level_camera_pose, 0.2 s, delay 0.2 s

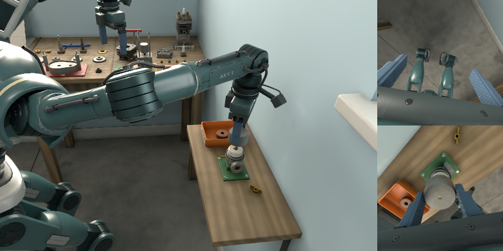R 153 488 646, 0 100 0, -37 0 -93, 53. L -245 403 1014, 0 100 0, 69 0 -72, 110. Base. Camera 622, 2 59 81, 100 -4 0
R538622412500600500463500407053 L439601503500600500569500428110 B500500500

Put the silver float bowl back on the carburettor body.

R538627411500600500463500407043 L439601504
